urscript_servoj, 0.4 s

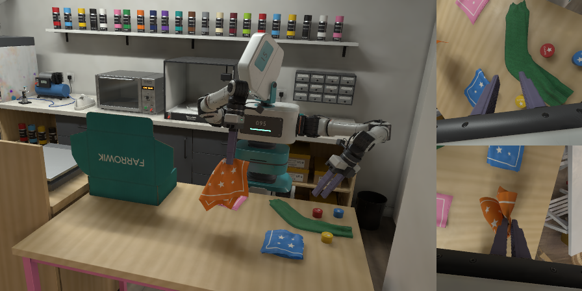R joints 110 -2 -76 39 -98 104 -50, 613 -35 297, 25 0 -97, 97 1 25, 8. L joints 109 65 -103 89 -56 85 -115, 469 295 157, -2 -47 -88, -68 65 -34, 43. Torso joints 327. Base. Camera 1767 224 747, -92 -24 -32, -27 96 4
servoj([1.9264, -0.0380, -1.3183, 0.6740, -1.7037, 1.8085, -0.8680]) # right
rq_move(238) # right
servoj([1.9048, 1.1378, -1.7890, 1.5461, -0.9751, 1.4823, -2.0039]) # left
rq_move(169) # left
set_torso([0.327])
set_base([0.000, 0.000, 0.0000])

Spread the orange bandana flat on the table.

servoj([1.9466, -0.0061, -1.2935, 0.7491, -1.6665, 1.8705, -0.8146]) # right
rq_move(246) # right
servoj([1.8456, 1.1117, -1.7632, 1.4875, -0.8191, 1.4380, -1.8736]) # left
rq_move(177) # left
set_base([0.000, 0.000, 0.0001])
